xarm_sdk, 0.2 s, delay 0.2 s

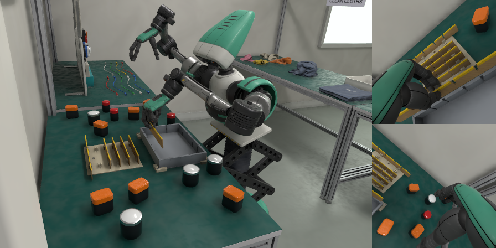R 424 -197 337, 0 0 -100, 100 0 0, 96, tips 15 -12 123, 21 106 124, 4 106 125, -13 107 122, -28 104 102. L 492 69 122, 1 1 -100, -100 9 -1, 0, tips 15 -41 124, 23 -55 126, 7 -55 125, -10 -42 56, -22 -41 51. Camera 864 1050 590, -43 -81 -40, -89 45 5
right.set_servo_cartesian([423.7, -196.7, 337.0, -179.9, 0.0, 90.0])
right.set_gripper_position(850)
right.move_thumb(14.9, -12.0, 123.1)
right.move_index(21.1, 105.6, 124.2)
right.move_middle(3.9, 106.3, 125.3)
right.move_ring(-12.6, 106.7, 121.6)
right.move_little(-28.2, 104.3, 102.2)
left.set_servo_cartesian([491.8, 69.0, 122.5, -179.2, 0.5, -94.9])
left.set_gripper_position(0)
left.move_thumb(15.2, -41.1, 124.3)
left.move_index(23.5, -54.6, 125.7)
left.move_middle(6.7, -54.7, 125.1)
left.move_ring(-10.5, -42.3, 56.1)
left.move_little(-21.9, -41.5, 51.3)

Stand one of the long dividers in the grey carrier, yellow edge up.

right.set_servo_cartesian([423.4, -196.6, 337.0, -179.9, 0.0, 90.0])
left.set_servo_cartesian([433.6, 73.3, 94.6, -180.0, 0.6, -95.0])
left.move_thumb(16.4, -52.4, 120.3)
left.move_index(22.3, -49.0, 123.8)
left.move_middle(6.1, -49.3, 122.4)
left.move_ring(-10.2, -42.2, 56.1)
left.move_little(-21.5, -41.4, 51.3)
